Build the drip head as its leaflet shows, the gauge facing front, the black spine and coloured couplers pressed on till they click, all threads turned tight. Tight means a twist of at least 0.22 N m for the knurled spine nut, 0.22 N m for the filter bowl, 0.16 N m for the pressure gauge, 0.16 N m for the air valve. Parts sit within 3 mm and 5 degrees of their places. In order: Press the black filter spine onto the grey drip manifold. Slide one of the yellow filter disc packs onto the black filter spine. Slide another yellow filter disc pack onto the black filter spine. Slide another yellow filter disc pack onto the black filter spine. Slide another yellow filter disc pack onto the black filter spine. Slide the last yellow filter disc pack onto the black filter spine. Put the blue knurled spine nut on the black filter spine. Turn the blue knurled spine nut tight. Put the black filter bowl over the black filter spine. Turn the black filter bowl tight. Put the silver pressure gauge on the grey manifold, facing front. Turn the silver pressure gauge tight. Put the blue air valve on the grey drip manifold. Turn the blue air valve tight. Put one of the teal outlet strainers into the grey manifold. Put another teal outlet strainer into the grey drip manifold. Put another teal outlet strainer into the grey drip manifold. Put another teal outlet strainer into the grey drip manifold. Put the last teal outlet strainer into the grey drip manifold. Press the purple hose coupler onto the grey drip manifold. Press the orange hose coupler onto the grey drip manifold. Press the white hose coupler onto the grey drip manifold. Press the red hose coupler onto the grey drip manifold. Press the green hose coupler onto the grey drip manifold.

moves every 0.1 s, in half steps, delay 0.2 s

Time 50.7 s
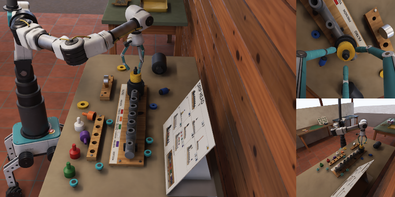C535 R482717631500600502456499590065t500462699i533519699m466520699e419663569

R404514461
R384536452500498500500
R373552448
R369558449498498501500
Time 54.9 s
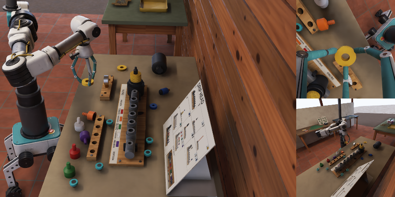C535 R430718609500600501456499590052t500468699i526515699m470517699e376671540

R627456558e622476561
R630468559e614474568
R633474561
R633478561
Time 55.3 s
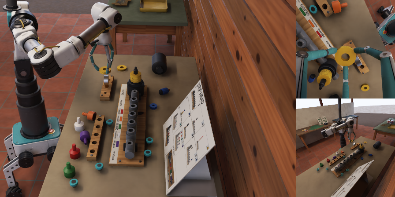C535 R450711618499600500455499589052t500468699i526515699m470517699e400667552

R629484558500498496500
R619494553
R589508539
R558520526
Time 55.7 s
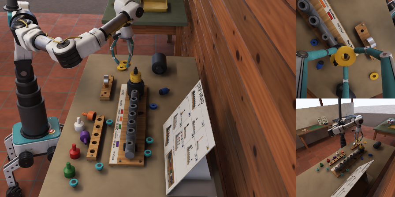C535 R477709629499600500454499589052t500468699i526516699m470517699e417663567

R526518511
hold
R500502500
hold
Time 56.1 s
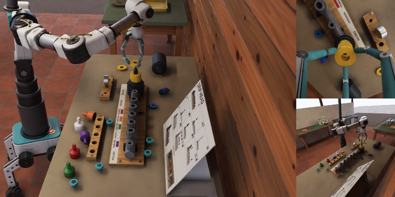C535 R482712631500600500454500589052t500468699i526516699m470517699e421664571

hold
R496508500502500499500i480490494m522487493
R493518499504500498500
R495526498
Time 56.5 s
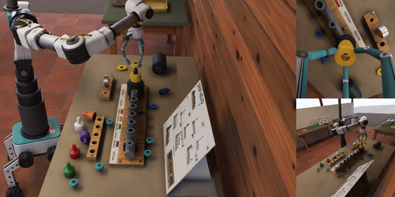C535 R482713631501600501454500589052t500468699i526516699m470517699e421664571

R496530500
R496532502e495506493
R496534502
R498530501
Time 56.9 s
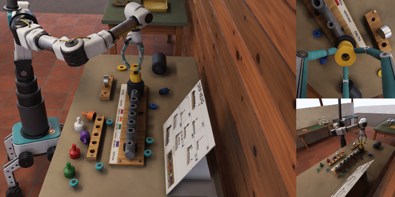C535 R482718631501600502454499589052t500468699i526516699m470517699e420666569

R496530502
R496520502
hold
hold
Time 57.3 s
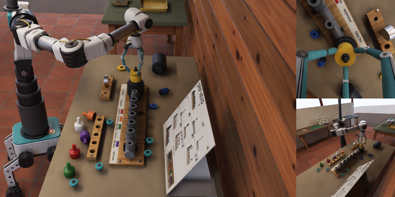C535 R482724631501600502454499589052t500468699i526516699m470517699e419667568

hold
R499498503t500507499i490495498m511493498
R499498503500502500500t500501500i500500501m500500501
R499498503500504500500t500499500i501500500m499501500
R496492502t500499500i501501500m499501500
R496470502t500498499i501501499m499501499
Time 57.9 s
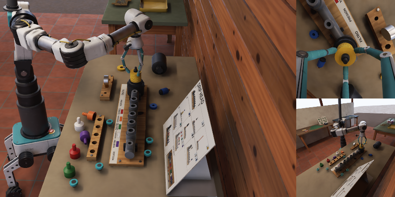C535 R482724631501600502455499589056t500467699i528517700m469519700e419667568

R497442503t500497500i502501500m498501500
R494432511t500493500i507504500m495502500
R489440526t500494501m496502500
R479464560m498501500
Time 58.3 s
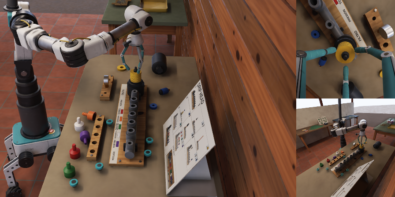C535 R482717632501600502456499590062t500463699i531518699m466520699e420665569

R466486598498498501500
R457506628i501500500
R452520642e548500571
R450526648e546498576
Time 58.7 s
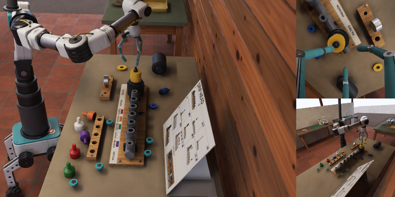C535 R477713646501600501455499589070t500459699i535521699m464521699e425664577

R450530648500500500500
R449534646500500500500
R450542643
R454556637
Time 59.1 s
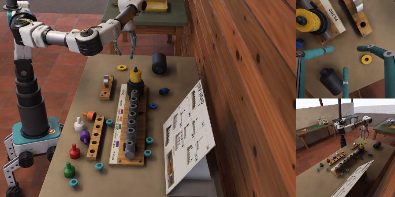C535 R468720676501600500455500589070t500459699i536521699m464521699e434663592

R457572628500498500500
R463596606
R470612581
R481608549
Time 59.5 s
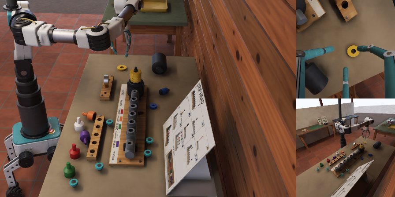C535 R462732696500600499454501589070t500459699i536521699m464521699e441668610

R490588523
R496552506
R496522502
hold
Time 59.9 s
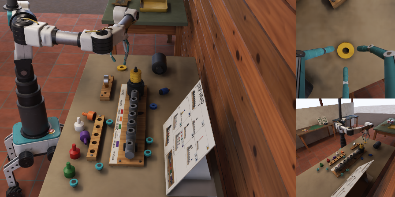C535 R460749702500600500454500589070t500459699i536521699m464521699e442677615

hold
R498498501
R498502501
R498516501
R498534501e501512497
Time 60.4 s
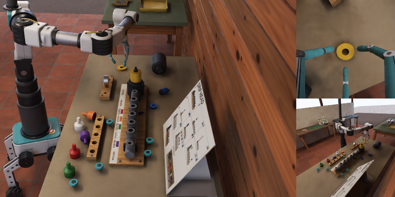C535 R460749702500600500454500589070t500459699i536521699m464521699e442677615

R498544501
R498540501
R496526502
R496510502500500500500
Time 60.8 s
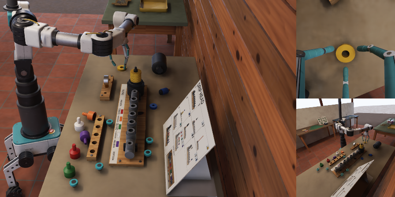C535 R460756702500600500454500589070t500459699i536521699m464521699e442679615

hold
R498498501
hold
Rt500503500i498499500m502498500
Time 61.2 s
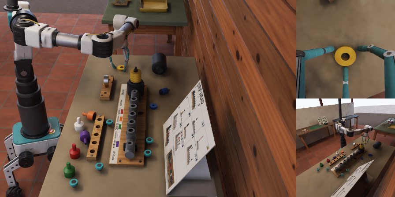C535 R460758702500600500454500589070t500459699i536521699m464521699e442680615

Rt500505500i496498500m507496500
R498498501500502500500t500505500m504497500
Rt500505500i496497500m504498500
R498498501500504500500t500505500i496497500m504498500
R498496501500504500500i496497500
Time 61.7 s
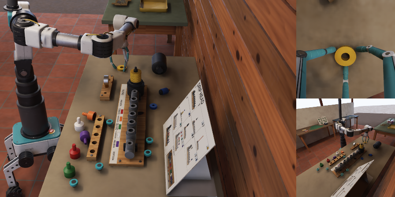C535 R460758702500600500455500589058t500465699i531518699m469518699e442680615

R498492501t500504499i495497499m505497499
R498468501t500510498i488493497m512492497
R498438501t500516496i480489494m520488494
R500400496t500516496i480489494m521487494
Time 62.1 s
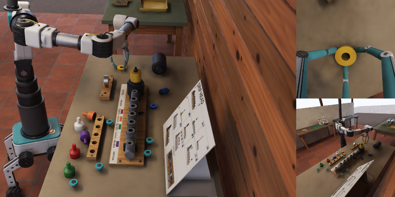C535 R460755702500600500456500590052t500468699i528516699m472516699e442680615

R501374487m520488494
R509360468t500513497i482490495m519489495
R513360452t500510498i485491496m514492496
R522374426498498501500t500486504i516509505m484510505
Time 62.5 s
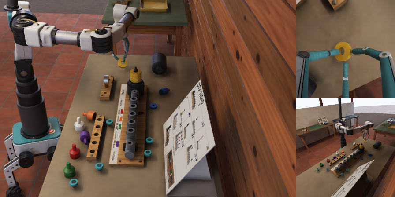C535 R461733698500600500457500590015t500483695i511506694m490505694e442671612

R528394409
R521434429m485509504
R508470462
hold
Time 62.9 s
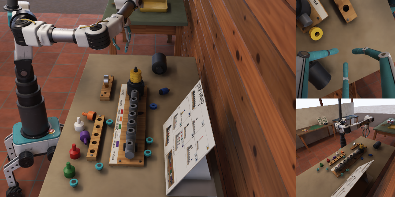C535 R465717684500600500456500590049t500469699i527515699m474515699e438663602

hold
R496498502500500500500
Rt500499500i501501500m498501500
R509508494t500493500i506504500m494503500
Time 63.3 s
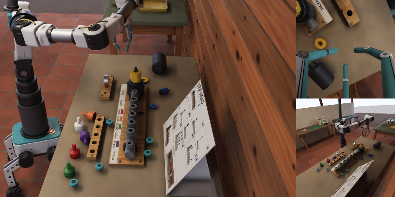C535 R465717684500600500456500590050t500469699i527516699m473516699e438663602

R524524486t500490500i509505500m491505500
R546544470
R565562458
R577574449
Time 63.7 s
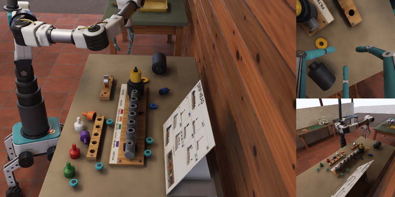C535 R470721682499600500456500590068t500459699i535520699m465520699e438665600

R581582445
R580586448
R576588452
R556582462
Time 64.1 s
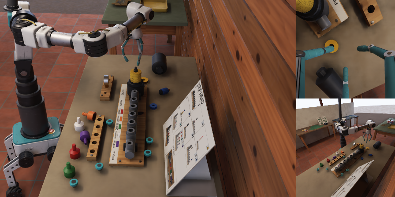C535 R486737671499600500456499590070t500459699i536521699m464521699e437671597

R533568476
R513544490
R504520498
hold
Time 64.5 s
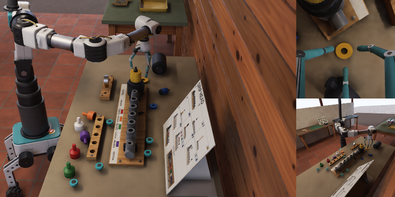C535 R492749667499600500456499590070t500459699i536521699m464521699e437677597

hold
hold
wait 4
R496516502
R496534502
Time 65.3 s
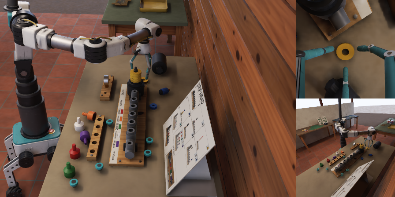C535 R493749667500600500456500590070t500459699i536521699m464521699e437677597

R496546502
R496540502
R496524502
R498510501
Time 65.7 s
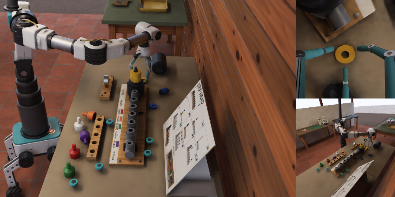C535 R492756667499600500456500590070t500459699i536521699m464521699e437680597

R498502501
hold
hold
Rt500503500i498499500m502499500
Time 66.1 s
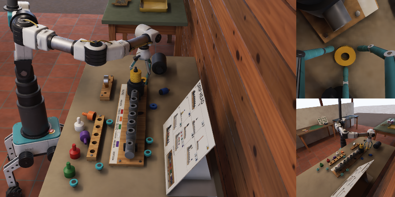C535 R492758667500600500456500590070t500459699i536521699m464521699e437681597

R498496501499502498500t500508500i493496500m507496500
Rt500502500i498499500m503498500
R498496501500504500500t500507499i490494499m510494499
R496498502500504500500t500504500i498499500m502499500
R496498502i496498500m503498500
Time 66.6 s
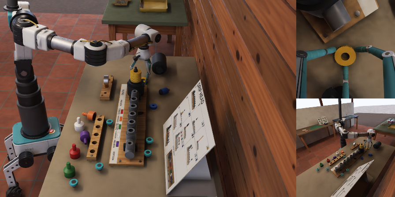C535 R493758667500600500457500590055t500465699i529517699m471517699e437681597

R496498502500502500500t500504499i495497499m505497499
R498492501500502500500t500509498i486492497m514492497
R498470501t500516496i479488494m522487494
R498440501
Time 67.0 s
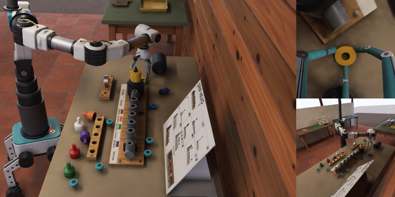C535 R492758667500600500458500591053t500467699i528517699m472516699e437681597

R497402499
R496376495500498500500e501446497
R493360488
R488356477
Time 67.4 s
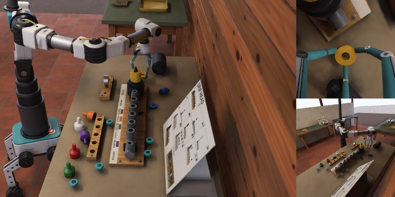C535 R493740666500600500458500591052t500468699i528516699m473516699e437675596

R483360459498498501500
R480372439
R473396412500498500500
R466424391500498500500
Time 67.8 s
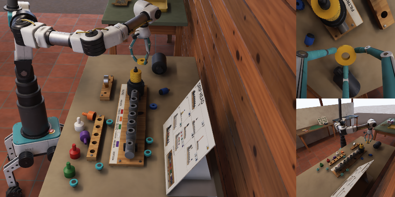C535 R490719659500600500457500590052t500468699i528516699m473516699e434664592

R464454379
R465476382498498501500
R473502412498498501500
R482518445
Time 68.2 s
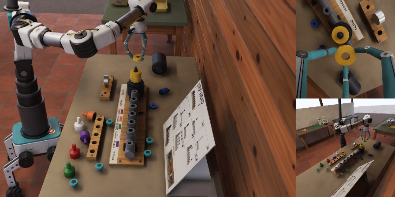C535 R484709636501600500456500590052t500468699i528516699m473516699e425662577

R488518477
hold
R496500502
hold
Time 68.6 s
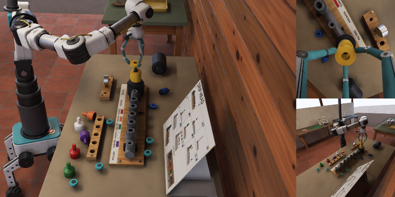C535 R482712631500600500456500590052t500468699i528516699m473516699e421664571

hold
hold
R498508501
R498518501503500501500
R498528501
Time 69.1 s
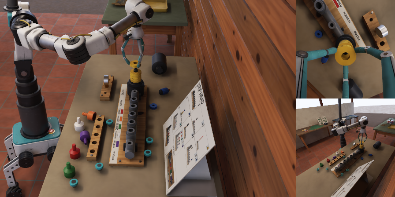C535 R482712631500600500456500590052t500468699i528516699m473516699e421664571

R498532501
R496532502
R496530502
R496520502
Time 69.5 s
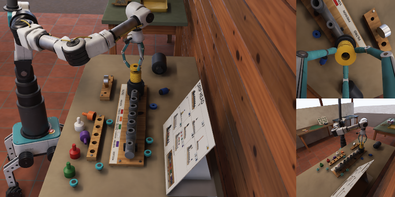C535 R482719631499600501456499590052t500468699i528516699m473516699e421666570

hold
hold
hold
R498496501500502500500t500511498i484492496m515492496
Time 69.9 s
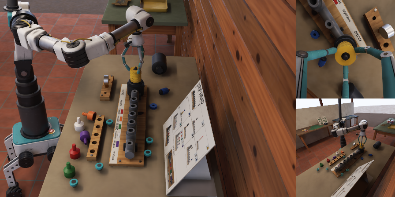C535 R482721631500600501456499590052t500468699i528516699m473516699e420668570

Rt500504499i495497499m505497499
R498496501500504500500t500499500i501500500m499500500
R497494503t500499500i501501500m499500500e497494497
R497472503t500498500i501501500m499501500
R498450501499498498500t500498500i502501500m498501500
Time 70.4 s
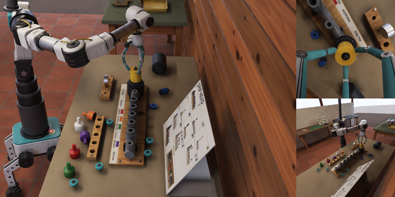C535 R483721631499600501458499591055t500466699i530517699m471517699e420667570

R501444497499484498500t500494500i505502500m494503500
R506456489499466498500
R513474480500438500500i503502500
R521486472500416500500
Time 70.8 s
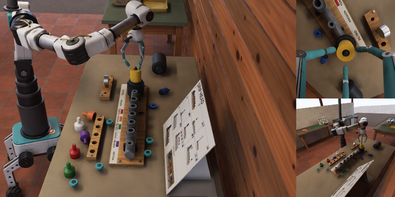C535 R483713631500600501450499586065t500461699i534519699m466519699e421664571

R524494469500402500500
R526500468499396498500
R525506466499394498500
R527508465499392498500
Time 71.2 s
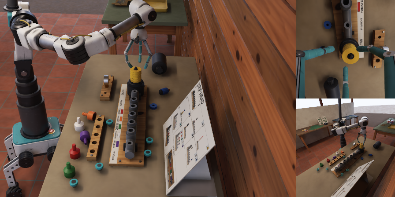C535 R488712625499600501411499546067t500460699i534520699m465520699e421664571

R527508465499392498500e500500500
R528508467501392497500e500498500
R525508466501392497500
R525510466499392498500
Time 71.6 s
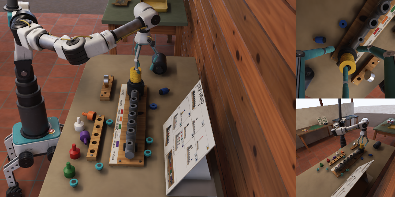C535 R493714619499600501402500481067t500460699i534520699m465520699e421664571

R525514466499392498500
R528520467499394498500
R527528465499394498500
R525538466499392498500
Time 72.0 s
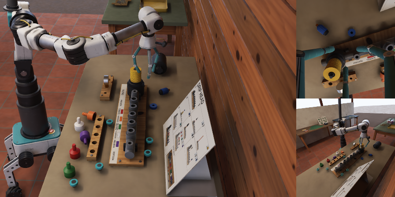C535 R499717611499600501442500419068t500460699i534520699m465520699e421665571

R525556466499392498500
R526578468499396498500
R521602472499412498500
R515618479499432498500
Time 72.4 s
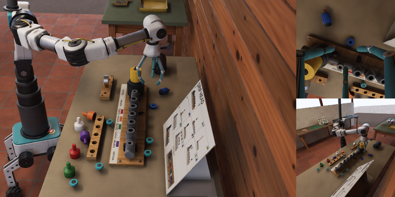C535 R503727606499600500496500400068t500460699i534520699m465520699e422668572

R506608487500458500500
R502584495500478500500e502526504
R498548501
hold
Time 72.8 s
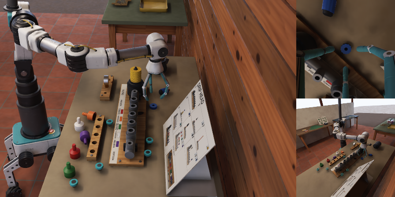C535 R506746603499600500528500404068t500460699i534520699m465520699e422675572

R496502502
hold
hold
R497514503t500502501i498499501m502499501
R497534503t500504501i496498501m504498501
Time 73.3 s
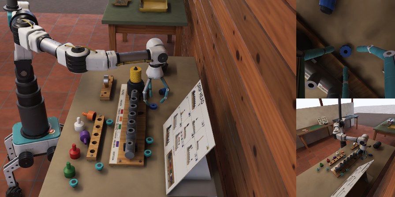C535 R506749602499600500529500404068t500460699i534520699m465520699e422675571

R499544503t500504500m504498500
R498542501501500497500t500505500i495497500m505497500
R498524501t500501500i499499500m501499500
R496510502t500507499i491495498m509495498
